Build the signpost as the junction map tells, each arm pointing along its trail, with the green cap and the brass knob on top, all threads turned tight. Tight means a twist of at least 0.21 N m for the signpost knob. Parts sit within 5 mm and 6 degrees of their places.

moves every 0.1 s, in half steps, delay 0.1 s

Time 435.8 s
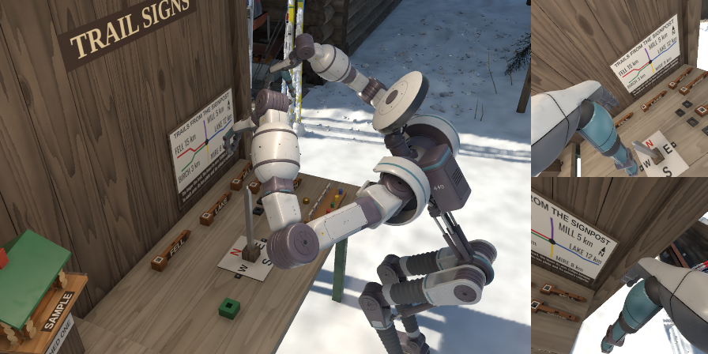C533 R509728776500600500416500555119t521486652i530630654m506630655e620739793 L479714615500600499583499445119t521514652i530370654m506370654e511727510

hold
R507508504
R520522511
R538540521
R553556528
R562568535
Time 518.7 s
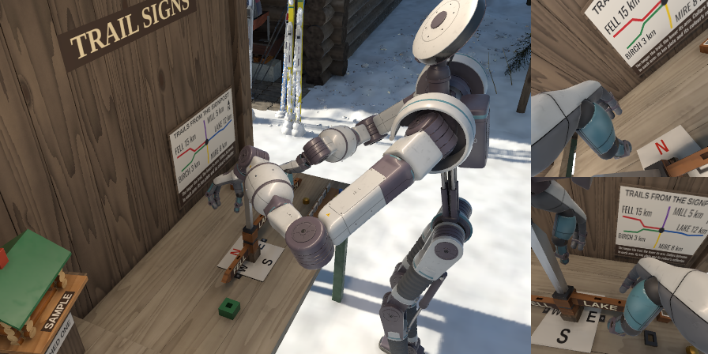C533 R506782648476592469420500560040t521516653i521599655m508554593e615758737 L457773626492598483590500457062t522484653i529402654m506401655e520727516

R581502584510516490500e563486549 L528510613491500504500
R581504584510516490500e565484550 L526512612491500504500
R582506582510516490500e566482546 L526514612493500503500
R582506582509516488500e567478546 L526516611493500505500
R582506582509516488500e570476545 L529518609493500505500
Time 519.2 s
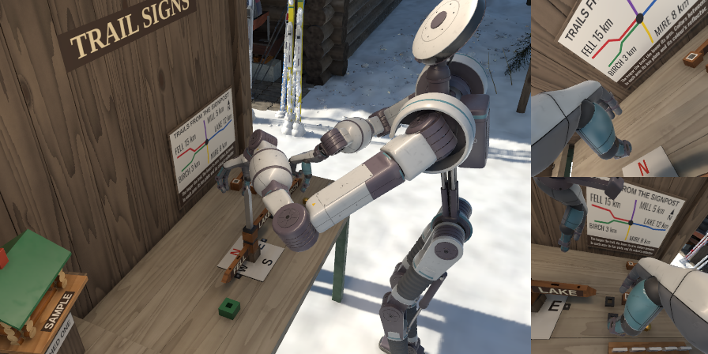C533 R529783672480596481430500572040t521516653i521599655m508554593e632754749 L464776657489596476590499457062t522484653i529402654m506401655e514735546

R582508582509516488500e572474543 L528520611493500505500
R581508584509516490500e575470542 L526522611493500505500
R581510584509516490500e577466540 L526526611493502505500
R581512584509516488500e577462538 L527528609493502505500
R580512582507516487500e576458536 L527530607493500505500
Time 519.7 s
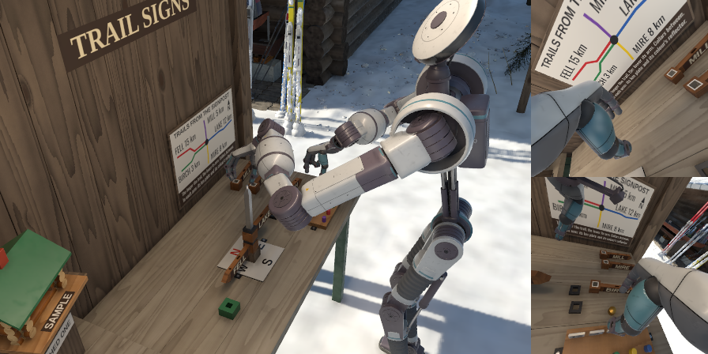C533 R550785694487599491441500581040t521516653i521599655m508554593e652746760 L470782685486594469590499457062t522484653i529402654m506401655e514738576

R580514582507518487500e578454534 L525532606495500505500
R580516582507516487500e579452530 L527540605495500503500
R578516581507516489500e578448528 L526540604495500505500
R575522577507516489500e572448525 L526550602493502505500
R566526568505514489500 L525556598493502505500
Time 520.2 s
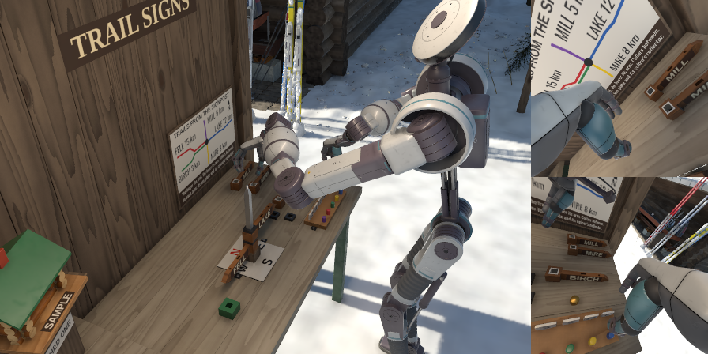C533 R570790715495600497454500589040t521516653i521599655m508554593e672733768 L476792712484591463590499457062t522484653i529402654m506401655e521739606

R550526552504510491500 L522560593495502505500
R533530534504508493500 L522572585495500505500e551490602
R517520516 L517578568e537476588
L510572547497502503500e531472573
L502558525e526486547
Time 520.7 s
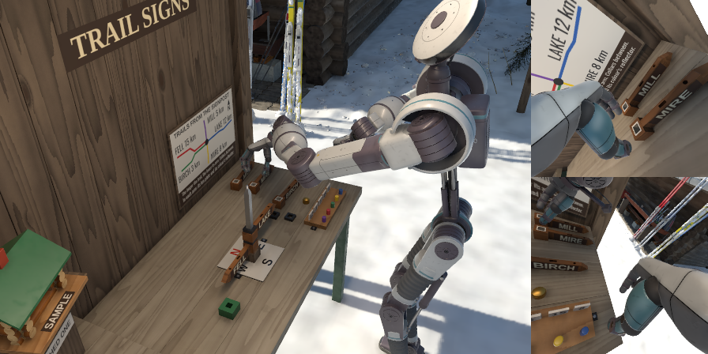C533 R578795724500600500459500591040t521516653i521599655m508554593e679728770 L480808730481589458591499458062t522484653i529402654m506401655e532734631

L502546511500500502500e522502528
L500528500
R500500500
hold
L500500500
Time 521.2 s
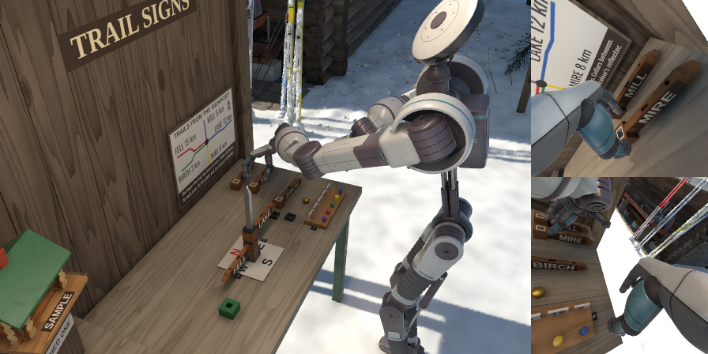C533 R578795724500600500459500591040t521516653i521599655m508554593e679728770 L481815733480588457590500457062t522484653i529402654m506401655e535735635

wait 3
L500500500
hold
hold
L498508498
L495516495
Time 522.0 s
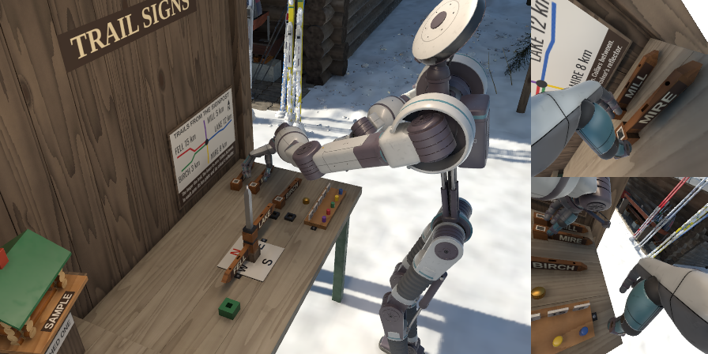C533 R578795723500600500459500591040t521516653i521599655m508554593e679728770 L481816733480588458590500457062t522484653i529402654m506401655e536735635

L492526488
L491528486
L491530486
L492526488500502500500
L496520491
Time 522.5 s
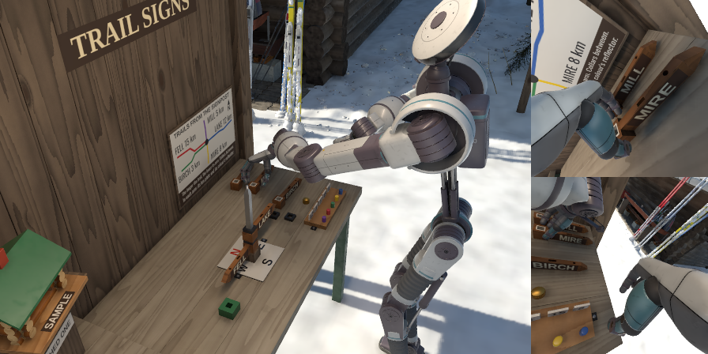C533 R578795723500600500459500591040t521516653i521599655m508554593e679728770 L478823729480588457590500457062t522484653i529402654m506401655e537738634

L497514493
L498508498
hold
L500500500
hold
Lt500497500i500502500m500502500
Lt500494500i500505500m500505500
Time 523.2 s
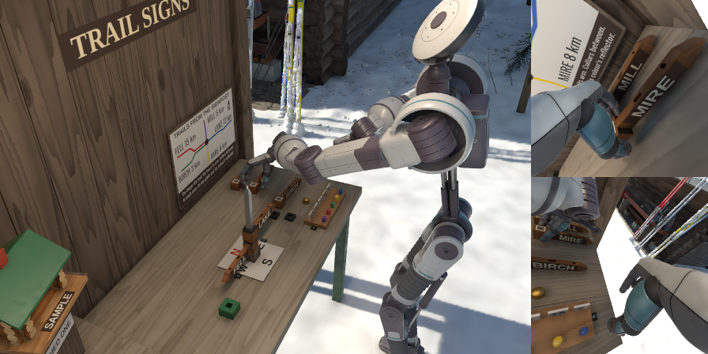C533 R578795723500600500459500591040t521516653i521599655m508554593e679728770 L478825729480588458590500457062t522484653i529402654m506401655e537739633

Lt500494500m500505500
Lt500495500i500505500m500505500
Lt500496500i501504500m500505500
Li501504500m500505500
Lt500497500i500504500m500505500
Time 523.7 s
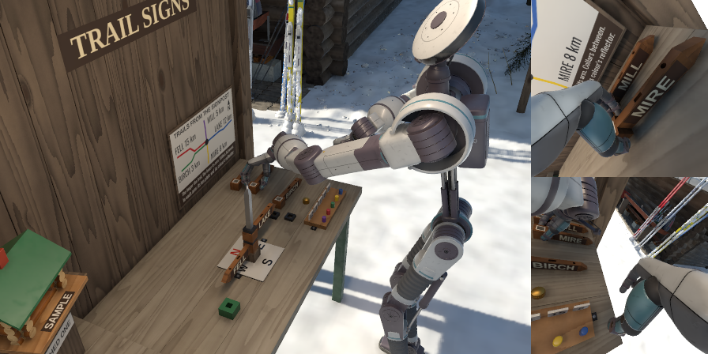C533 R578795723500600500459500591040t521516653i521599655m508554593e679728770 L478825729480588458590500457046t522476653i530409654m506410655e537739633

Lt500497500i500504500m500505500
Lt500496500i500504500m500505500
Lt499501500i500504500m500500499
Lt500499500i499500500m500501500
Lt500488498i500506499m500504499
Lt502476495i500513497m500508498
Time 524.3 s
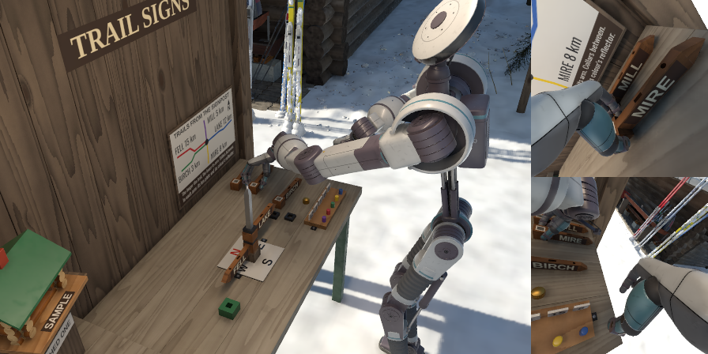C533 R578795723500600500459500591040t521516653i521599655m508554593e679728770 L478825729480588458590500457041t522475653i529413654m506413655e537739633

Lt503469492i500518495m500511497
Lm500511496
L500494500t502470492i499520495m501513496
L500488500m501512496
L500480500i500519495
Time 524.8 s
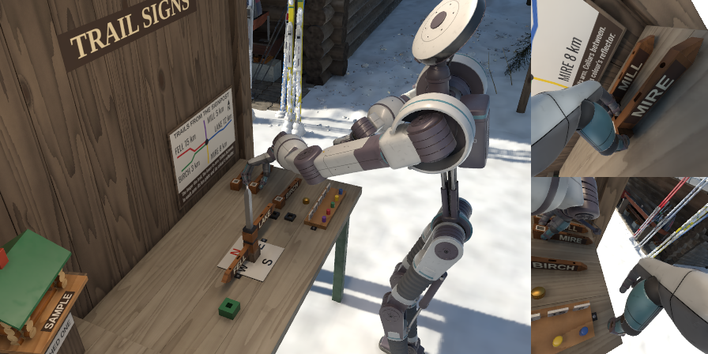C533 R578795723500600500459500591040t521516653i521599655m508554593e679728770 L478823729480588458590500457038t522473653i529415655m506414654e536738632

L500476500
R500500500 L500466500
L500454498e476482486
L500444490500508500500e461480464
L499434477500516498500e446482439
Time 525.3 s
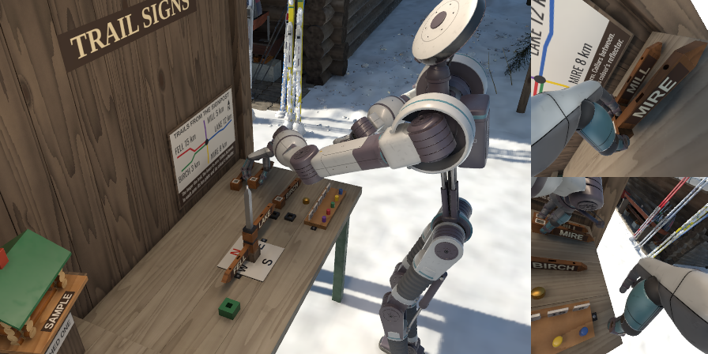C533 R578795724500600500459500591040t521516653i521599655m508554593e679728770 L478812728477588458588500453038t522473653i530415655m506414654e531735628

L500426453500524498500e430482404
L501414433500530498500e419476379
L500410420500534498500e422470365
L499412414500536498500e432466366
L500416412498536498500e440460365
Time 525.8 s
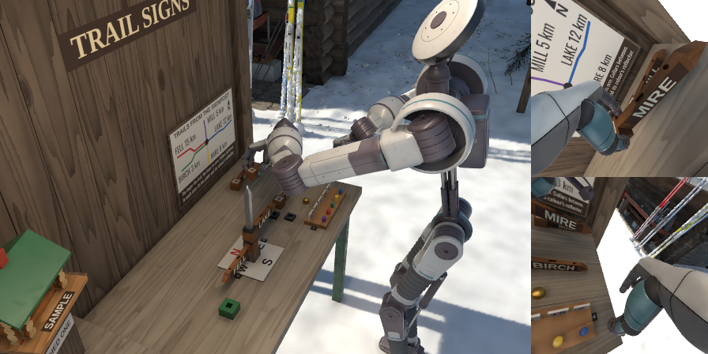C533 R578795723500600500459500591040t521516653i521599655m508554593e679728770 L478793712468588466574501432038t522473653i530415655m506414654e513729598

L502418410499534496500e450456368
L501422406499534496500e460454368
L499420405500534498500e467450365
L499422403500534498500e475448365
L502426402499534496500e485446367
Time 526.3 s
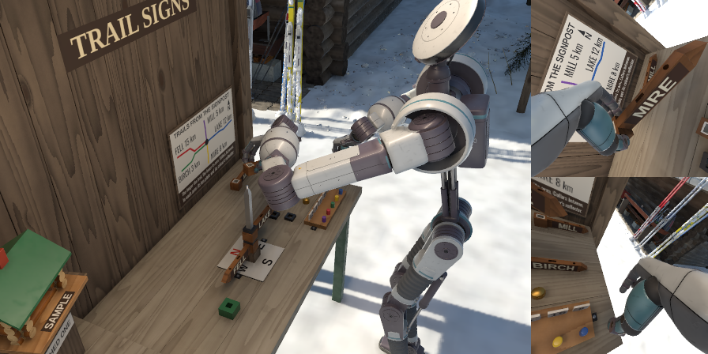C533 R578795723500600500459500591040t521516653i521599655m508554593e679728770 L479771687459589479547500412038t522473653i530415655m506414654e503717564

L500424402499534496500e494440365
L498426401501534496500e504438366
L498430399500534498500e512438365
L498430399500534498500
L498430399499536496500
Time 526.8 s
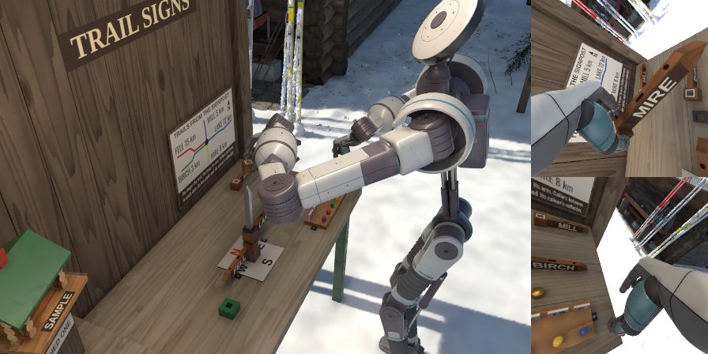C533 R578795723500600500459500591040t521516653i521599655m508554593e679728770 L479755665455589491521500402038t522473653i530415655m506414654e505702530

L497432397499536496500
L497432395499534496500
L497436395500534498500
L497438395500534498500t503469491
L496440390498534498500
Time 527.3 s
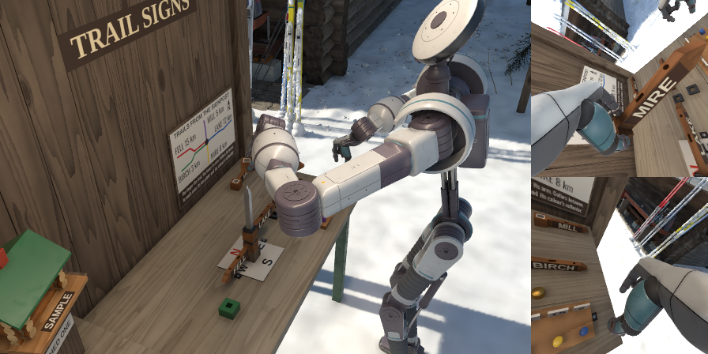C533 R578795723500600500459500591040t521516653i521599655m508554593e679728770 L480738639455589505489500401038t522473653i530415655m506414654e518688500

L497444388499534496500
L496452390499534496500e569464415
L496470399498532498500
L495486413498526498500
L495508441498518498500
